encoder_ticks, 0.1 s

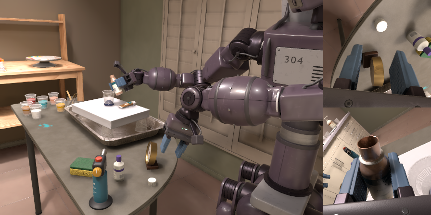R joints -19 44 49 88 -43 50 -50, 381 -729 958, 98 17 -6, 11 -85 -51, 32. L joints 96 7 -83 77 -116 64 141, 569 -250 869, 24 -27 -93, 68 -64 35, 40. Torso joints 187. Camera 1125 151 1222, -74 -60 -31, -64 77 5
1827,2545,2610,3051,1553,2622,1474,32,3138,2131,1103,2920,730,2781,3651,40,187

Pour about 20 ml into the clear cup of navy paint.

1794,2570,2581,3053,1619,2589,1656,22,3168,2198,1113,3051,731,2808,3642,78,187
